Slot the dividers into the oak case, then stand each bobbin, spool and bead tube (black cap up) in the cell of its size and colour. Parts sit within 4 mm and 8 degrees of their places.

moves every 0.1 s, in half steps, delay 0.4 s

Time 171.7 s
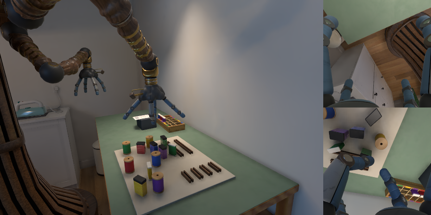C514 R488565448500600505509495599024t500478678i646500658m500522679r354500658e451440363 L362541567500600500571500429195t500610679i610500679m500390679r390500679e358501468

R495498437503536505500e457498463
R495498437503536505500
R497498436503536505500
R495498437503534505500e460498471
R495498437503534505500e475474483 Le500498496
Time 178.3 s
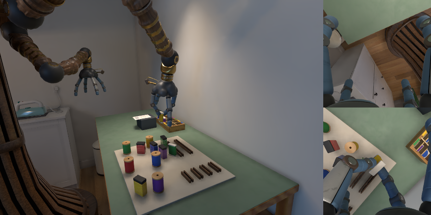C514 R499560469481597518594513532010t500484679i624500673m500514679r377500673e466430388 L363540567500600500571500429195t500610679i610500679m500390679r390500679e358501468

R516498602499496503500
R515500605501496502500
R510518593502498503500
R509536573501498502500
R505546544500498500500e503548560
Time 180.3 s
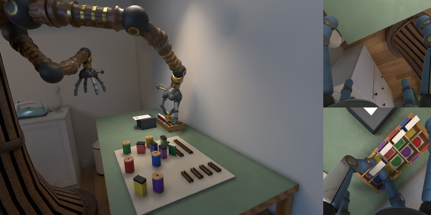C514 R507578517472594517590520539010t500484679i624500673m500514679r377500673e476457431 L363541567500600500571500429195t500610679i610500679m500390679r390500679e358501468

R497504499501500494500
R488506500500500488500e503486501
R483508499500500481500
R479510501500500474500e503476486
R481516500501500476500e500492486
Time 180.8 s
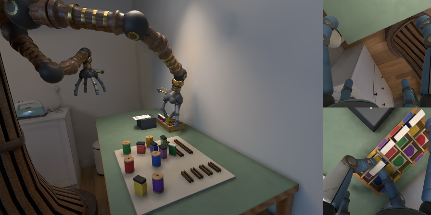C514 R508581516472595517590519539010t500484679i624500673m500514679r377500673e475459431 L362541567500600500571500429195t500610679i610500679m500390679r390500679e358501468

R486514500502500484500e499504491
R493512500500500493500
R496510500
hold
hold
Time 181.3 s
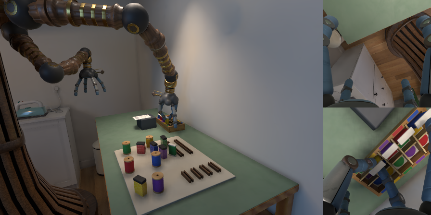C514 R505584517489598517592503539010t500484679i624500673m500514679r377500673e476453429 L362540567500600500571500429195t500610679i610500679m500390679r390500679e358501468

hold
hold
Rt500504498m501494497
Rt500501499m500498499
Rt500499500m500501500
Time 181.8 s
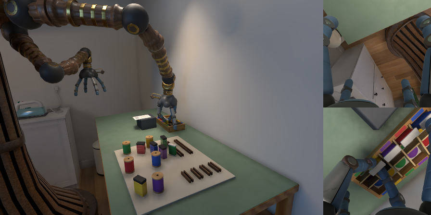C514 R505587517492598517592501539010t500484679i624500673m500514679r377500673e476454428 L363541567500600500571500429195t500610679i610500679m500390679r390500679e358501468

Rt500499500
Rt500498500m500502500
Rt500497500m500503500
Rt500495500i504500498m500507500r496500498
Ri513500492m500506500r488500493
Rt500498500i516500490r485500491
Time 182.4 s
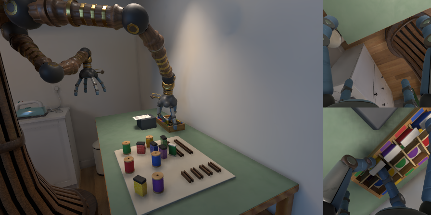C514 R505587517492598517592501539013t500483679i624500673m500515679r377500673e476454428 L363541567500600500571500429195t500610679i610500679m500390679r390500679e358501468

Ri515500489r485500490
Ri510500492r489500491
R498496501i505500495r493500494
Ri505500496r495500496
R497494499
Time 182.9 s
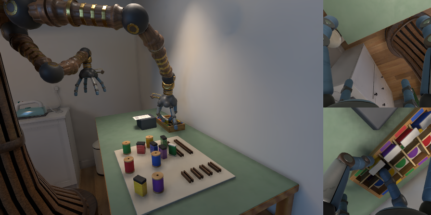C514 R505587517492598517592501539024t500478679i637500665m500522679r364500666e476454428 L363541567500600500571500429195t500610679i610500679m500390679r390500679e358501468

R497492499i505500496
R497480499i505500496
R496466500i503500497
R496452500
R497444499i502500498e502466492
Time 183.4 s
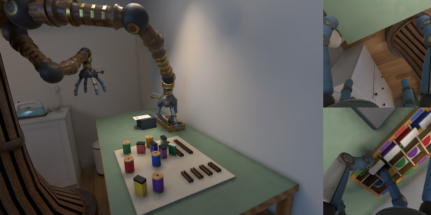C514 R505586517492598517592501539024t500478679i643500660m500522679r354500658e476454428 L363541567500600500571500429195t500610679i610500679m500390679r390500679e358501468

R498440494e500460486
R500438486500498500500e500462481
R500448455500492500500
R502462422500486500500
R504478402500484500500
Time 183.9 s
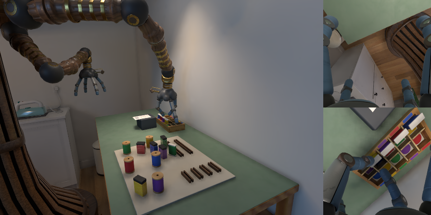C514 R505575517492598518592500539024t500478679i643500660m500522679r354500658e476447426 L362540567500600500571500429195t500610679i610500679m500390679r390500679e358501468

R502490396500484500500e484496427
R504496395498484501500e482500431
R503498398498482501500e478504429
R503498398500482500500e477500434
R502500396500484500500
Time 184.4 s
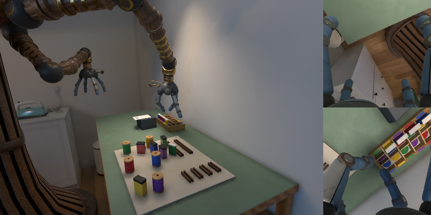C514 R506565498491598517587500549024t500478679i644500659m500522679r354500658e474438411 L363540567500600500571500429195t500610679i610500679m500390679r390500679e358501468

R503498398498484501500
R505496397498484501500
R505498397500484500500e471504445
R505498397500484500500e472504449
R503498398500484500500e469506451
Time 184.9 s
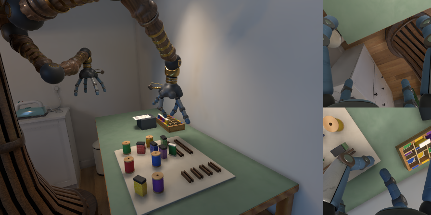C514 R508565467488598515577500564024t500478679i644500659m500522679r354500658e466436386 L362540567500600500571500429195t500610679i610500679m500390679r390500679e359502468

R500502397498484501500e470510453
R503508398497484499500e470516457
R506520406499484498500e476526466
R499546436500490500500e486544483
R500556467500496500500e502544503
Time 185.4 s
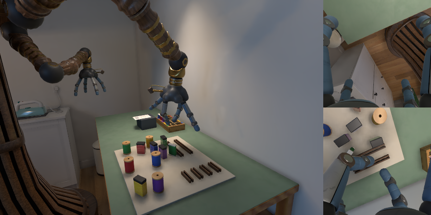C514 R509566441486598513567499574024t500478679i644500659m500522679r354500658e458436373 L362541567500600500571500429195t500610679i610500679m500390679r390500679e358501468

R499556487e508542512
R499540498
R497518502
R496502500499500498500
hold
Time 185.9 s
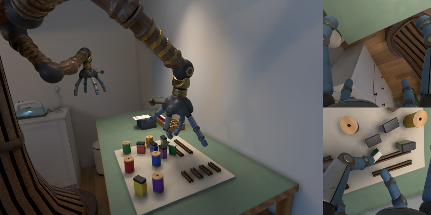C514 R511576423484598512559499581024t500478679i644500659m500522679r354500658e453443365 L362540567500600500571500429195t500610679i610500679m500390679r390500679e358501468

hold
R498510501500498500500
R498520501
R498524501
R498522501
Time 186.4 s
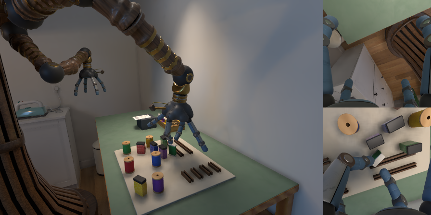C514 R511580423485598512559500581024t500478679i644500659m500522679r354500658e453447366 L362540567500600500571500429195t500610679i610500679m500390679r390500679e358501468

R496520500
R497516499
R497508499
hold
hold
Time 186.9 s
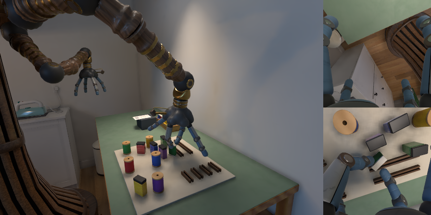C514 R511586423484598512559500581024t500478679i644500659m500522679r354500658e454452367 L363541567500600500571500429195t500610679i610500679m500390679r390500679e358501468

Rt500503500i502500498m500497500
Rt500505500m500494500
Rt500505500
Rt500505500m500494500
Rt500505500m500494499
Rt500505500m500494499
Rt500502499m500496498
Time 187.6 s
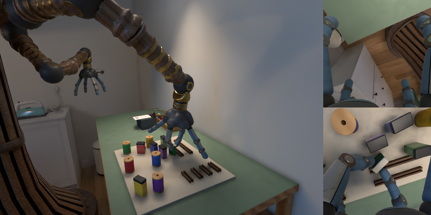C514 R511588423485598512559500581020t500481679i643500660m500520679r354500658e454454368 L362541567500600500571500429195t500610679i610500679m500390679r390500679e358501468

Rt500504497i499500500m500492495r503500503
Rt500504496i496500503r507500506
R497484499t500507497i495500504m500491496r508500506
R497466499i497500503r508500506e502476499
R497452499i499500501r508500506
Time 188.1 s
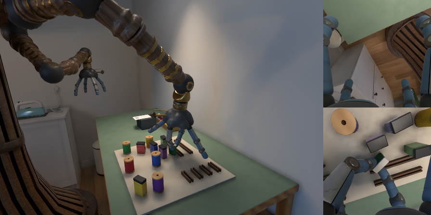C514 R511588423485598512559500581010t500485680i643500660m500515680r354500658e454454368 L362541567500600500571500429195t500610679i610500679m500390679r390500679e358501468

R498446501r508500505
R497444502i499500501r508500505
R497442499
R497444499r506500504e501464497
R497444507e500464500
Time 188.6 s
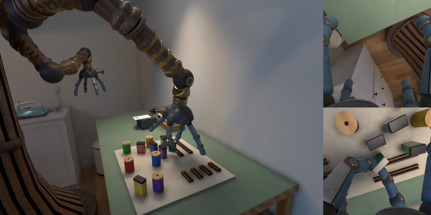C514 R511581423485598511559500581009t500486680i635500667m500515680r365500667e453447366 L362541567500600500571500429195t500610679i610500679m500390679r390500679e358501468

R499446536499506503500e513476516
R499454565499514506500e526486533
R499472587499518506500e535492547
R500488595500518507500e541508557
R500496600500518507500e543516563
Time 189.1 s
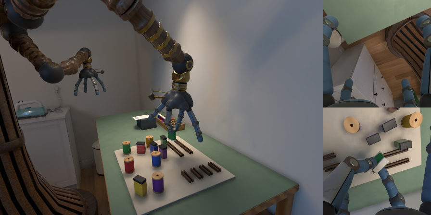C514 R511567423485598511559499581009t500486680i634500668m500515680r374500672e452438364 L363540567500600500571500429195t500610679i610500679m500390679r390500679e358501468

R500498600499520506500e537514562
R497498599499520506500e537516564
R500494600500520507500e537520569
R500496600500518507500e534520571
R497500599499518506500e532524572
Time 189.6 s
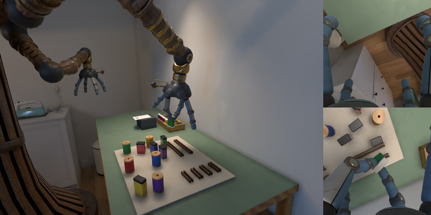C514 R511561449481597513572505569009t500486680i634500668m500515680r376500673e462436380 L363541567500600500571500429195t500610679i610500679m500390679r390500679e358501468

R497498599499520506500e529520571
R500496600500520507500e525518576
R499500598497518507500
R500506595497518507500
R499524579499516506500
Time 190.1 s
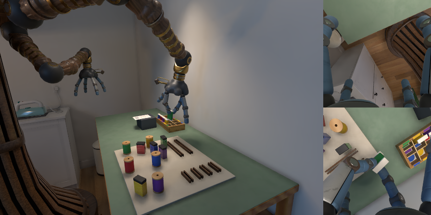C514 R512561477477596515583511554009t500486680i634500668m500515680r376500673e471439399 L363541567500600500571500429195t500610679i610500679m500390679r390500679e358501468

R497540559499512503500
R498542530e503538538
R497534507e500530519
R496516498e499518506
Re499508503
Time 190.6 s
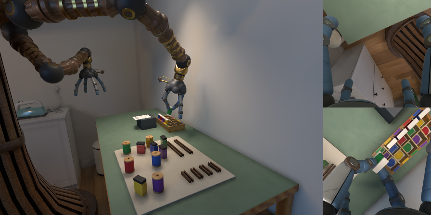C514 R512563500473595517590519540009t500486680i634500668m500515680r376500673e475445416 L363541567500600500571500429195t500610679i610500679m500390679r390500679e358501468

hold
hold
R499514498502502499500
R499530498503502501500
R496534498
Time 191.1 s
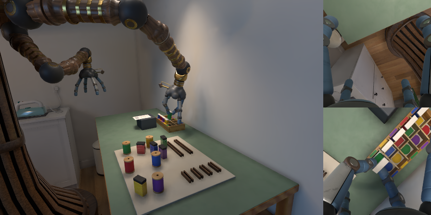C514 R512571504473595518591519538009t500486680i634500668m500515680r376500673e475450420 L362540567500600500571500429195t500610679i610500679m500390679r390500679e358501468

R497532499502500499500
R500520500e499518513
R499508498
R503502498
R501506497
